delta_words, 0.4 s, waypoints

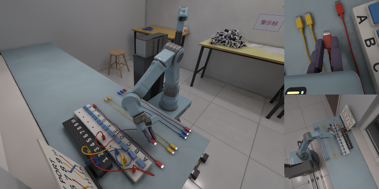R 45 505 336, 46 64 -62, -78 -4 -62, 15. Base. Camera 555, 1 60 80, 100 -2 0

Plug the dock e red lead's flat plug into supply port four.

R left 15 up 80 near 1 tipaway 1 ccw 15 tipleft 20 close 15 B500500500
